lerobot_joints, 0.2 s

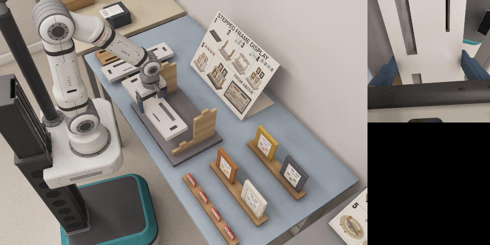R joints -11 -2 144 1 38 82, 334 54 151, 0 1 -100, -95 -32 0, 96. Torso joints 510. Base. Camera 205 -872 1252, 16 58 -80, 96 -27 0
{"j1.pos": -10.7, "j2.pos": -2.5, "j3.pos": 144.2, "j4.pos": 0.7, "j5.pos": 38.4, "j6.pos": 81.6, "grip.pos": 87, "t1.pos": 510.4, "forward.pos": 0.0, "left.pos": 0.0, "turn_left.pos": 0.0}

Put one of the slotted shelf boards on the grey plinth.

{"j1.pos": -7.0, "j2.pos": 4.6, "j3.pos": 144.4, "j4.pos": 0.0, "j5.pos": 31.3, "j6.pos": 80.4, "grip.pos": 73, "t1.pos": 510.6, "forward.pos": -0.1, "left.pos": 0.0, "turn_left.pos": 0.0}
